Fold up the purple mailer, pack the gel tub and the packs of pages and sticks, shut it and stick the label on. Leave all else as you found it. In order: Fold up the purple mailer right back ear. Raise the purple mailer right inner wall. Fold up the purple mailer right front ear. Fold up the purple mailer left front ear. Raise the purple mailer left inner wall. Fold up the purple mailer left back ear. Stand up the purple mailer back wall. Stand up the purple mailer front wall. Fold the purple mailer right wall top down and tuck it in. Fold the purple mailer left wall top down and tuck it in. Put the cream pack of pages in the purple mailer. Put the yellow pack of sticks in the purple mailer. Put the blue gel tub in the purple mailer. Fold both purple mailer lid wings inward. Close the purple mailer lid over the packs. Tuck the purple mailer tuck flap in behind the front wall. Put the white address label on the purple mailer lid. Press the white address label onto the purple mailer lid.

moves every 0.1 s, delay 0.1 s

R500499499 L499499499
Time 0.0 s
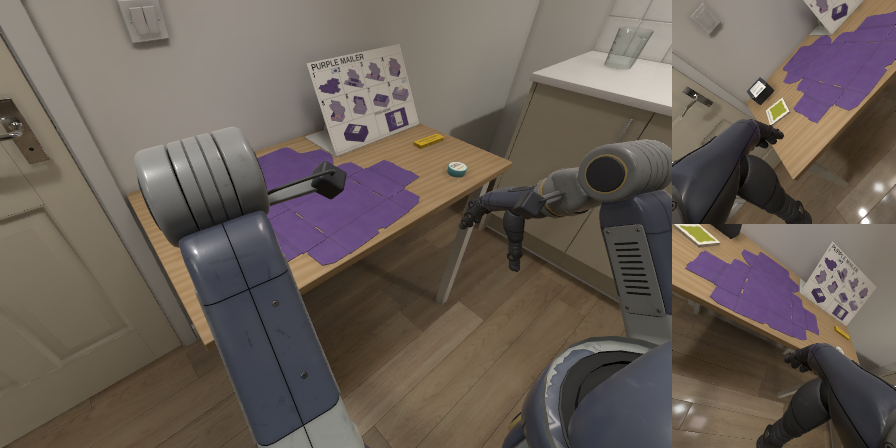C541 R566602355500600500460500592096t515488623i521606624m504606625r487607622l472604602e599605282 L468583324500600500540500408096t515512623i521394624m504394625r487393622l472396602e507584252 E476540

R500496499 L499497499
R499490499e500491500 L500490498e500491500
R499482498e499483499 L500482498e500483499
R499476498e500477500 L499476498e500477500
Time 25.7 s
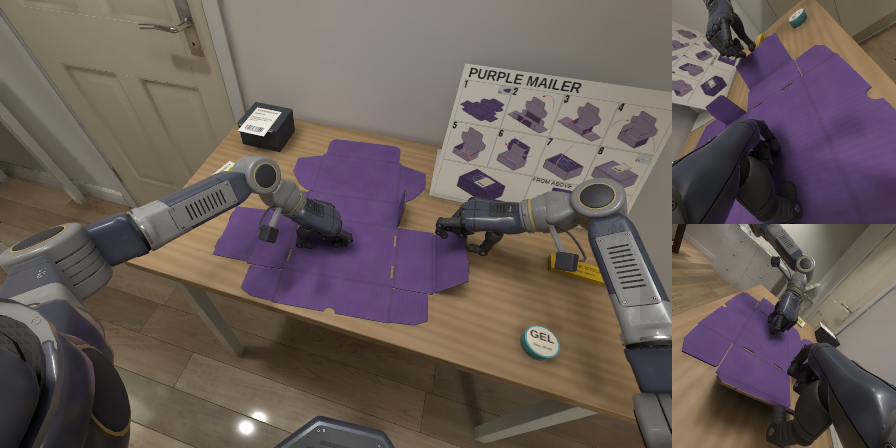C552 R556635344472595511410470532026t516519606i516577607m506544574r490540566l478539559e598611259 L491653353499600501400499501027t517482606i516424606m506457573r490459564l479461559e406595308 E512552

R461505507t501499500e490504508
R462512508499500500500t501496501e489505509
R466519507499500499500t501493502
R471520506499500499500t500495501
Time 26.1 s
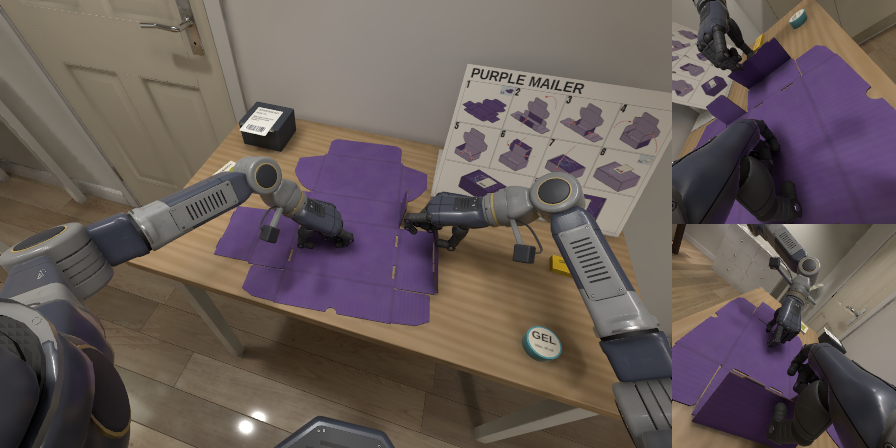C552 R540638346473596510409472532026t517519606i516577607m506544574r490540566l478539559e594612264 L492653352500600500400500501027t517482606i516423606m506457573r490459564l479461559e407594307 E512552

R477523505499501499500t500496501
R483526503500501498500
R490523502500500498500t500497500
R495518501499500498500t500498500
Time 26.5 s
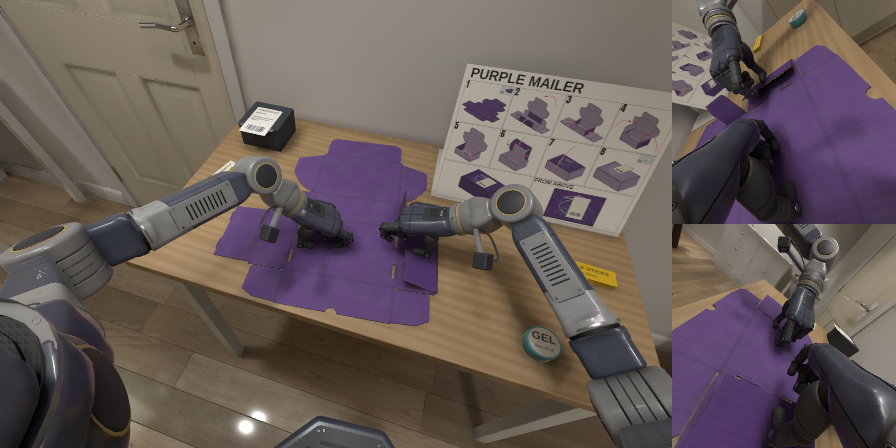C552 R532647348476597509409475533029t517516607i516577607m506544574r490540566l478539559e590614265 L492653352500600500400500501027t517482606i516423606m506457573r490459564l479461559e407595307 E512552

R498511501500500499500
Rt500499500
hold
hold
R506489500
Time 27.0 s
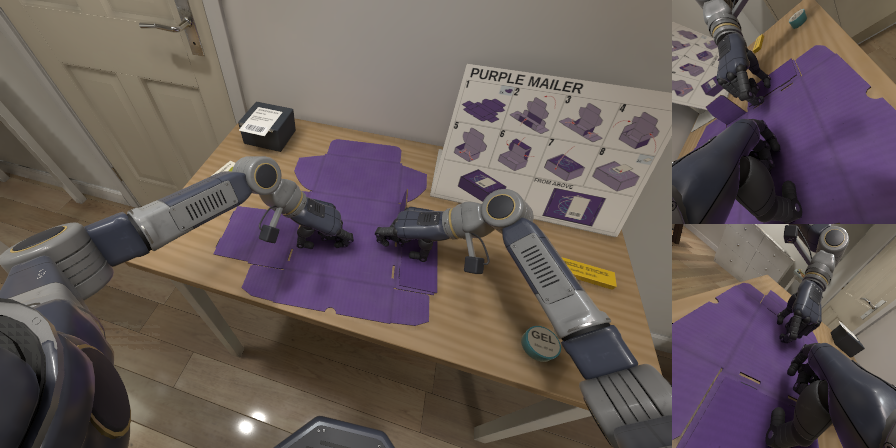C552 R531650348478597508409476533030t516516607i516577607m506544574r490540566l478539559e589615266 L492653353500600501400500501027t517482606i516423606m506457573r490459564l479461559e407595308 E512552

R511475499e511491501
R517463498499500499500t500500499
R520460494499500497500
R517469483498501496500t499501499
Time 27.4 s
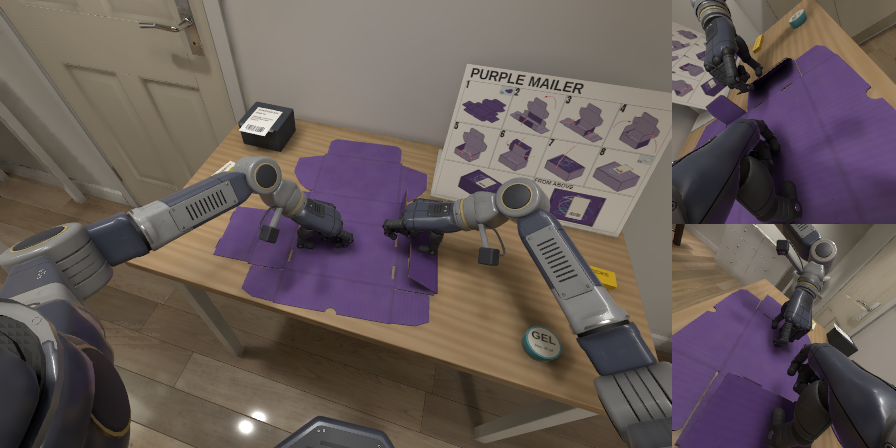C552 R536640347479597508408477533030t516515607i516577607m506544574r490540566l478539559e593611266 L492653352500600500400499501027t517482606i516423606m506457573r490459564l479461559e407595307 E512552

R511484470498502495500
R504500460498503495500e507511469
R499512454498503496500e501518461
R496520454498503497500t501500500e493523458
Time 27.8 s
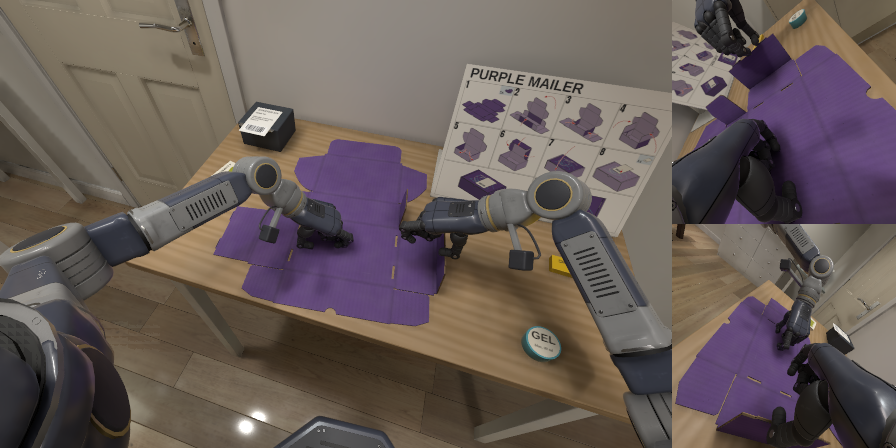C552 R541632335486599506408484536028t515517607i516577607m506544574r490540566l478539559e598612258 L492653352500600500400500501027t517482606i516423606m506457573r490459564l479461559e407595307 E512552

R496526458498503497500e485524458
R497532474t501499500
R497537490499500499500
R498533499
